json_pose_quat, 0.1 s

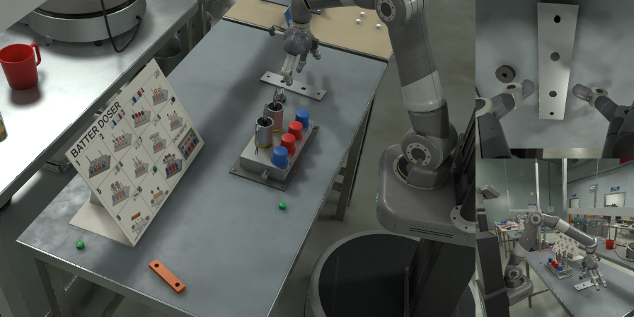R 463 -345 871, 0 1 -100, -29 -96 -1, 55, tips 0 -42 169, 30 124 157, 0 37 167, -30 124 158. Base. Camera 352 1274 2017, 13 -71 -69, -98 -20 3
{"arm": {"position": [0.463, -0.345, 0.871], "rotation": [0.004, -0.989, 0.145, 0.002], "gripper": 0.055, "thumb": [0.000, -0.042, 0.169], "index": [0.030, 0.124, 0.157], "middle": [0.000, 0.037, 0.167], "ring": [-0.030, 0.124, 0.158]}, "base": [0.000, 0.000, 0.000]}

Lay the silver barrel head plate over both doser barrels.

{"arm": {"position": [0.463, -0.345, 0.868], "rotation": [0.003, -0.989, 0.145, -0.001], "gripper": 0.058, "thumb": [0.000, -0.041, 0.165], "index": [0.030, 0.124, 0.156], "middle": [0.000, 0.040, 0.167], "ring": [-0.030, 0.124, 0.156]}}
